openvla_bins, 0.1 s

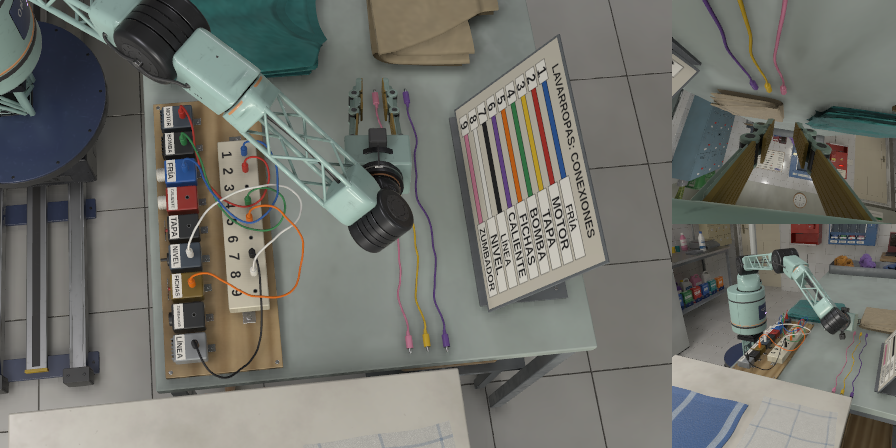R 71 -258 1786, -1 -75 66, -100 1 -1, 38. Base. Camera 1686, 4 -34 -94

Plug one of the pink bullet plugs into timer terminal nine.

130 127 134 130 126 130 69 128 128 128
